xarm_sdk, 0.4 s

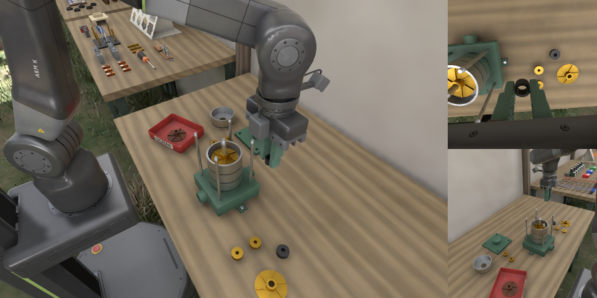R 452 -313 237, 0 -1 -100, 1 -100 1, 19. Camera 206 -574 604, 34 63 -70, 86 -51 -4
arm.set_servo_cartesian([451.6, -312.7, 237.4, 179.7, 0.0, 0.8])
arm.set_gripper_position(144)

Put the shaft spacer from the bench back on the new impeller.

arm.set_servo_cartesian([431.9, -219.2, 246.7, 180.0, 0.1, 0.9])
arm.set_gripper_position(0)
